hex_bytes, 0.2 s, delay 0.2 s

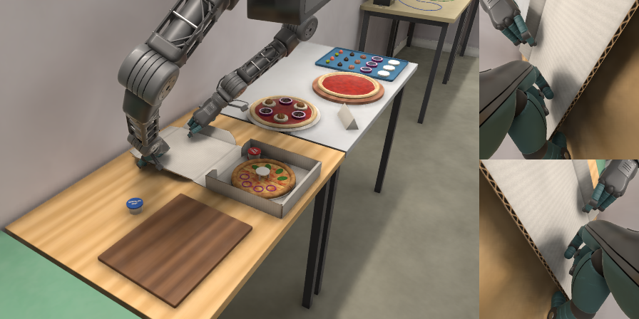R -156 804 1388, -47 82 32, -55 2 -84, 32, tips 12 17 106, 15 85 109, 6 43 74, -10 41 66. L -293 806 1193, -48 82 30, -54 -2 -84, 32, tips 12 -17 106, 15 -86 109, 6 -44 74, -10 -41 66. Base. Camera 811, 0 55 83, 100 0 0

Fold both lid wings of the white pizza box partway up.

800800800800800800B0B80F7F480D80080080080080080080080080073386C76E931805732B1381780380F80881D7FE800800800800800800800800800
